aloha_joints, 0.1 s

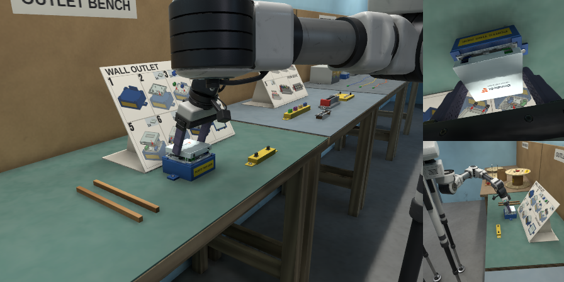R joints -53 94 98 130 -70 -72 -63, 676 -94 874, 33 -11 -94, 30 95 0, 85. Torso joints 638. Base. Camera 356 623 1139, 32 -89 -31, -94 -34 -1
[-0.928, 1.638, 1.705, 2.261, -1.221, -1.249, -1.098, 0.77, 0.638, 0.000, 0.000, 0.000]

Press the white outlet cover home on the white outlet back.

[-0.922, 1.625, 1.724, 2.255, -1.197, -1.243, -1.102, 0.68, 0.638, 0.000, 0.000, 0.000]
